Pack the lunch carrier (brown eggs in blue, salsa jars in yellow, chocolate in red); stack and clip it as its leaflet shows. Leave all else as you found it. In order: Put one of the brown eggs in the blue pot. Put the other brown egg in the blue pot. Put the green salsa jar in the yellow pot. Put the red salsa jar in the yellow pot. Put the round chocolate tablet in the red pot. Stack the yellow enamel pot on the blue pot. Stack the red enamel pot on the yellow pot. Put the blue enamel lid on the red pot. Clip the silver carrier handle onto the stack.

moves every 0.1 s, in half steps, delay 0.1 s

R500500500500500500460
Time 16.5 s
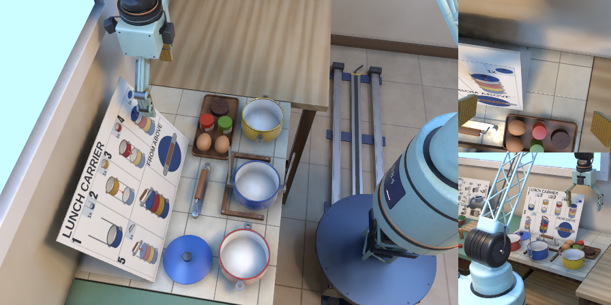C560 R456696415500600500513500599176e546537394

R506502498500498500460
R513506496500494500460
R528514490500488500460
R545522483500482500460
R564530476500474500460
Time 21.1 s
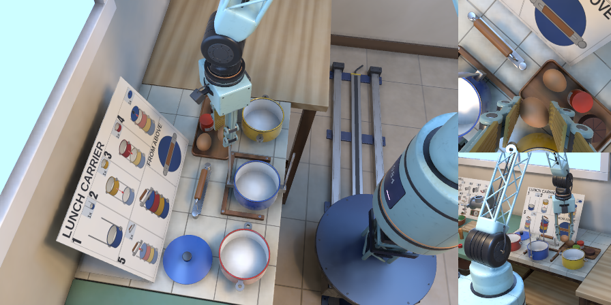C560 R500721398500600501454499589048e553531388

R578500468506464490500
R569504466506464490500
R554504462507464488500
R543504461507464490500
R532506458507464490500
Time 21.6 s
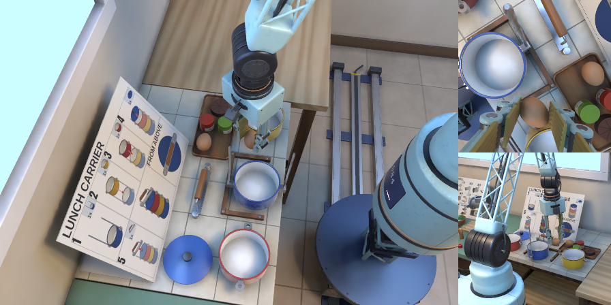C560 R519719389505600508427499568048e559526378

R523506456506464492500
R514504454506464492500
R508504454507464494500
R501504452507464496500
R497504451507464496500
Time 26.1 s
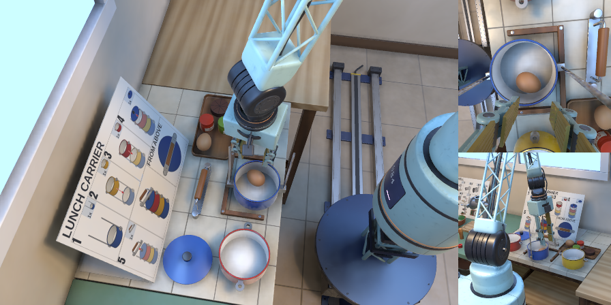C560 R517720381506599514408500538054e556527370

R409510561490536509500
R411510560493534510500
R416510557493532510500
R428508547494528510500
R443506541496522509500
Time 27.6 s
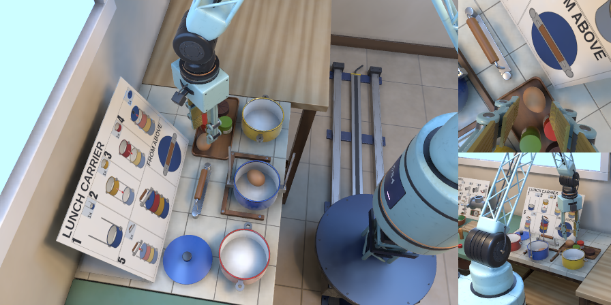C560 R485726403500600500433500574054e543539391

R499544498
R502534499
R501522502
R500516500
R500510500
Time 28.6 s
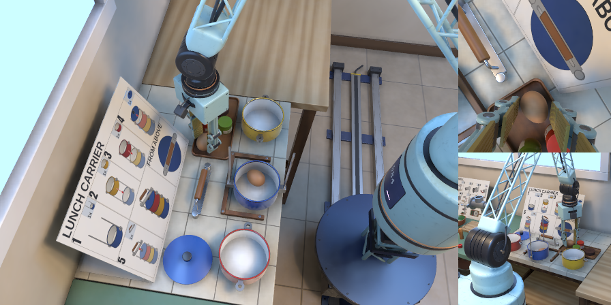C560 R485737402500600500433500574054e535546393

hold
R500500500500500500492
R500498500
R500488500
R500474500500500500504
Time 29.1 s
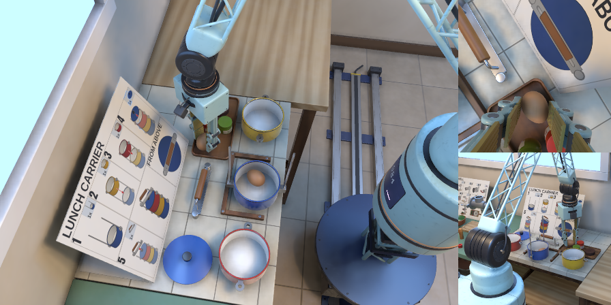C560 R485737402500600500433500574045e535546393

R502446499
R505426496499498498500
R519420486499492498500
R535436476499486498500
R559462459499476498500
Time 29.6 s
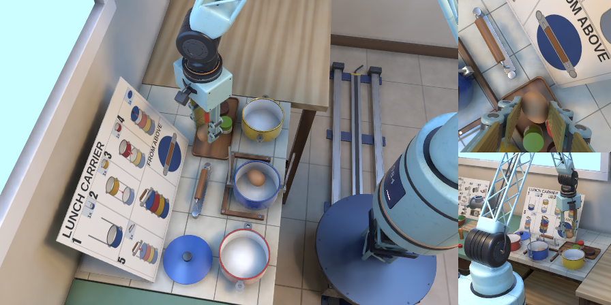C560 R487722401499600500430499572045e545537390

R580484446499468498500
R590500437499462498500
R594504436499462498500
R592504435499462496500
R585504433499462496500
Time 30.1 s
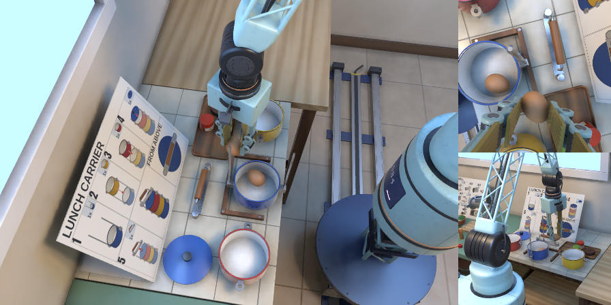C560 R511719385498600501411498545045e559526379

R568504425496460495500
R546504421496460495500
R522504423496466495500
R504504432497472497500
R495504452498482499500
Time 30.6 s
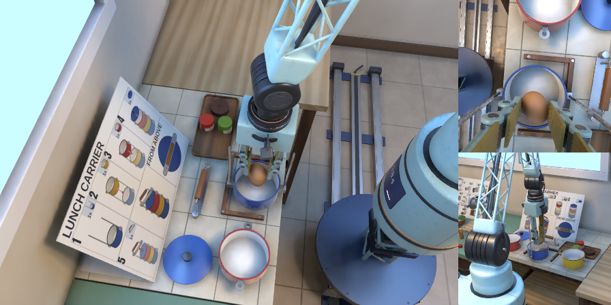C560 R522719367499600501401499516045e562523369

R493502469498490499500
R494500485496496499500
R496500495
hold
hold
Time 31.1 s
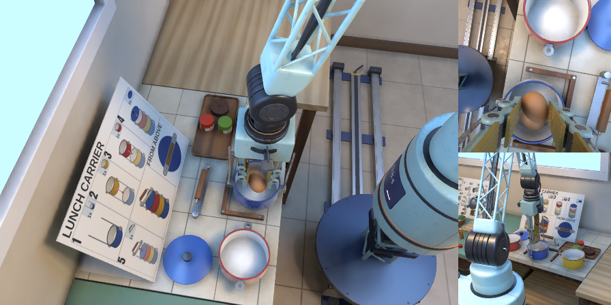C560 R521720361500600500400500509045e561524364

R500508500
R500520500
R500538500
R500548500
R500550500
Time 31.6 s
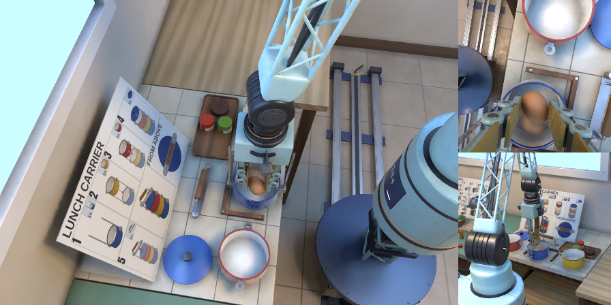C560 R521725361501600500400501509045e557527364

R500544500
R500532500501500502500
R500524500
R500516500
R500514500
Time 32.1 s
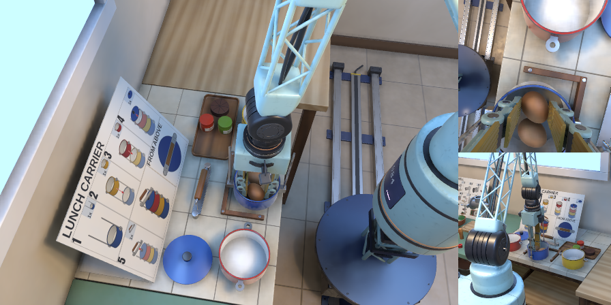C560 R521735361500600500400500509045e546535363

hold
hold
hold
hold
hold
hold
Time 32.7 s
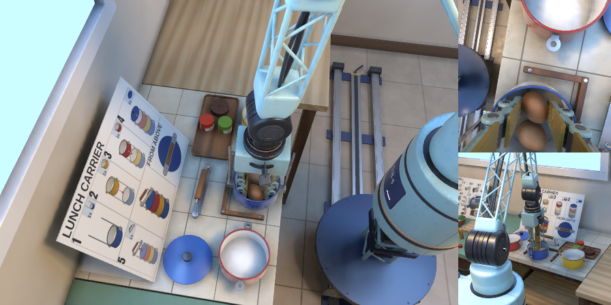C560 R521736361500600500400500509045e545536363

hold
hold
R500500500500500500510
R500500500500500500507
hold
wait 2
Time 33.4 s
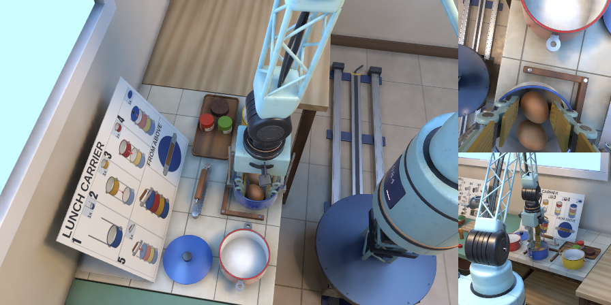C560 R521736361500600500400500509053e545536363

R500492500
R500480500
R500456500500502500500
R501436502500504500500
R501432504500514500500
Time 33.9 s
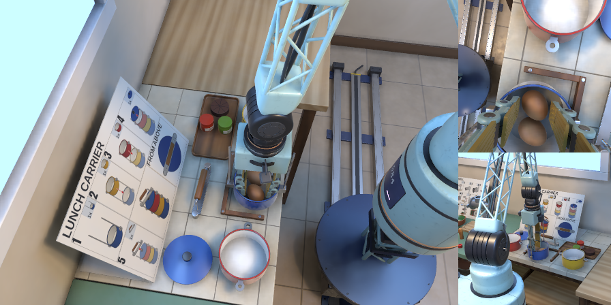C560 R521732361500600500400500510053e549533364

R500444508500526500500
R497464511499534498500
R500480515499536498500
R497492513499538498500
R501498512499538498500
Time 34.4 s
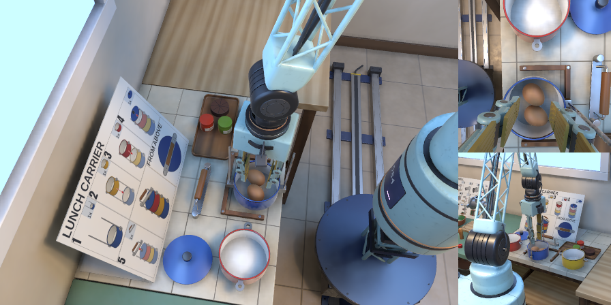C560 R521719364499600500405500532053e562524366

R500500515502538499500
R499502517502538499500
R499500517500536500500
R497500519500536500500
R494502522500536500500
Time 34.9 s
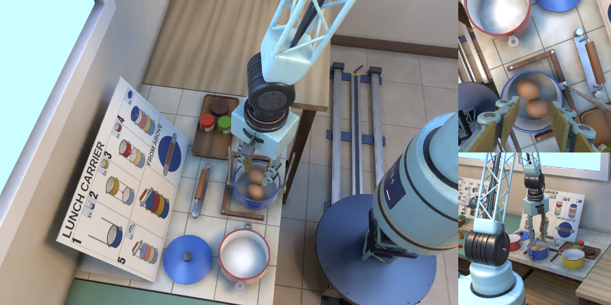C560 R521719367500600500422500562053e562524369

R492504525502538499500
R490502530502538499500
R489502534500536500500
R485502542501536502500
R481504549502536501500
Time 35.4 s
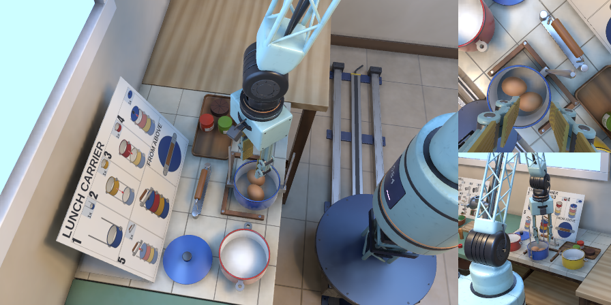C560 R518719375500600499447501585053e560525374

R473504559502536499500
R467506574502538499500
R460508586502538499500
R459508590502536501500
R457508591502536501500
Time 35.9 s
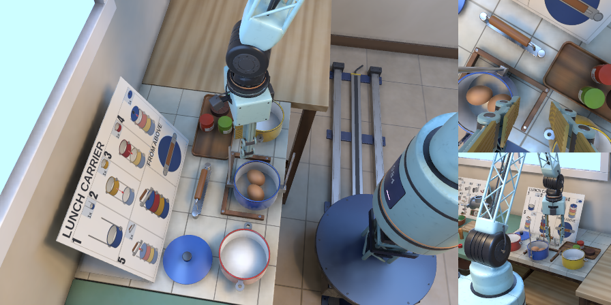C560 R511721391501600499479501598053e556528385

R458506589502536501500
R464506579504532501500
R470506564504524501500
R479504545505516503500
R485502529505512503500
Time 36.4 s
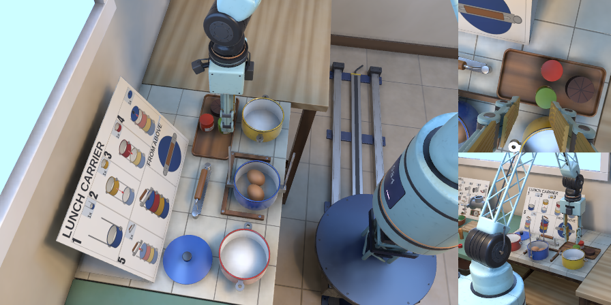C560 R501722413501600498509502600053e552533399

R493500512
hold
R500500500
hold
hold
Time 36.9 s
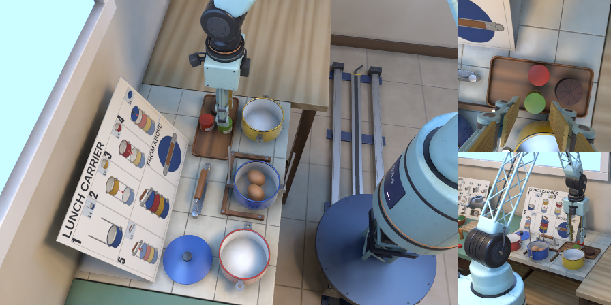C560 R499723416500600500514500599053e552534401

R500508500
R500516500
R500528500
R502536499
R500538500
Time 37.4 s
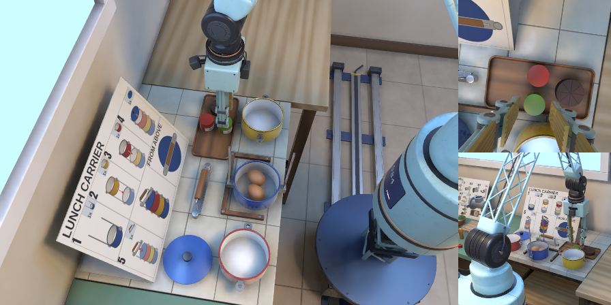C560 R499727416500600500514500599053e548537402

R500530500500500500500
R502520499
R500516500
R500512500
R500504500
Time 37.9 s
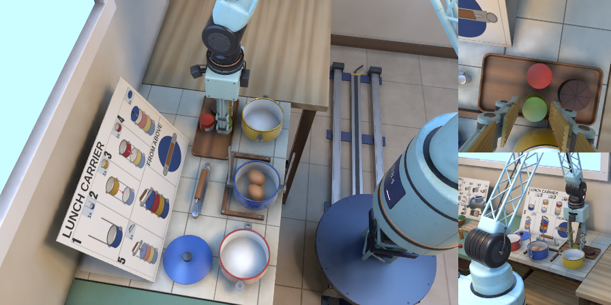C560 R499733417500600500514500599053e544541403

hold
hold
R500500500500500500483
hold
hold
hold
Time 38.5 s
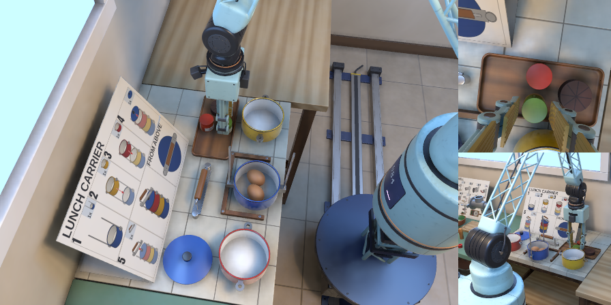C560 R499734417500600500514500599051e544541403

hold
hold
R500500500500500500491
R500492500
R500480500
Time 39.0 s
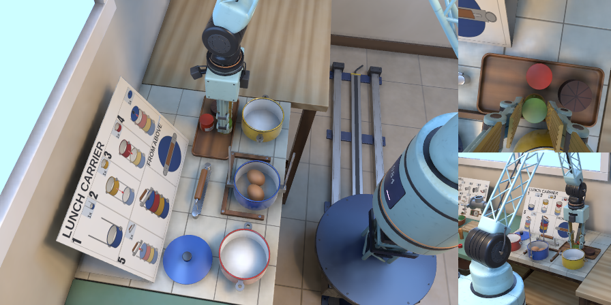C560 R499734417500600500514500599040e544540403

R502456499
R502436501
R515428502
R532434503
R557454505
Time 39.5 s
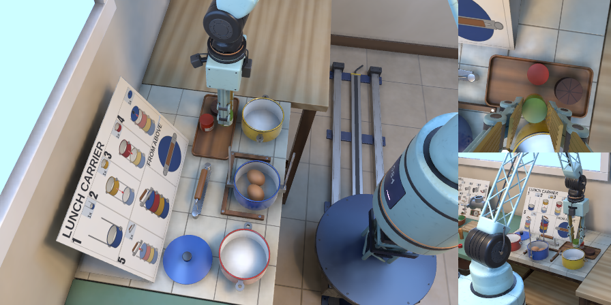C560 R500722417499600500514500599040e553532400

R581476508
R594496511
R600504509
R588504509
R571504507
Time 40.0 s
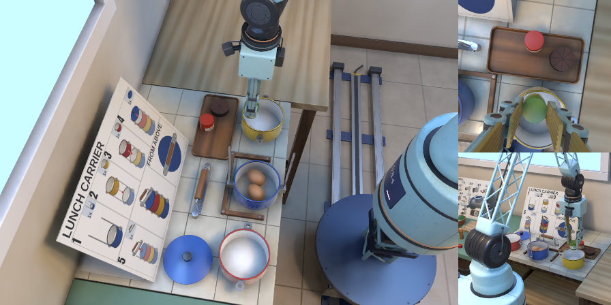C560 R521716419498600500514500599040e568523402

R549502503
R530502502
R515502500
hold
R500500500
